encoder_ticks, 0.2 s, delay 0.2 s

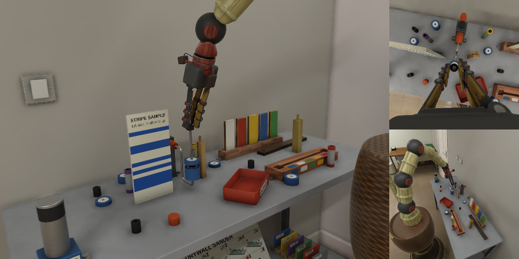R joints -32 15 20 100 -18 29 -139, 587 299 229, 33 3 -94, 9 -100 0, 23. Torso joints 295. Camera -116 905 442, 72 -64 -25, -67 -74 -4
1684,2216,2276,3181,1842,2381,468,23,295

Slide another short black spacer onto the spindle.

1685,2255,2318,3175,1788,2309,528,18,295
